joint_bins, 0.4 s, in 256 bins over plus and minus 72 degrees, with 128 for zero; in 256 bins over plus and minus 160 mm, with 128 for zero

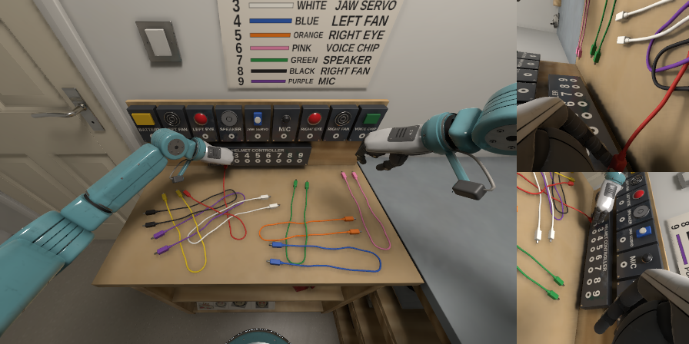R joints 70 70 -44 129 71 -71 -8, 492 -271 199, 35 -24 -91, 57 82 0, 11, tips 15 28 125, 15 65 125, 6 44 74. L joints 60 29 -47 86 64 -54 -65, 645 116 58, 60 1 -80, -2 100 0, 0, tips 16 -35 124, 16 -57 126, 6 -36 72. Torso joints 238. Base. Head 0 46. Camera 178 0 493, 70 0 -72, 0 -100 0

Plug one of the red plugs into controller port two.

128 128 128 128 128 128 128 30 128 128 128 128 128 128 128 128 128 128 128 128 128 128 128 128 0 128 133 130 127 122 130 128 128 128 128 128 128 128 128 128
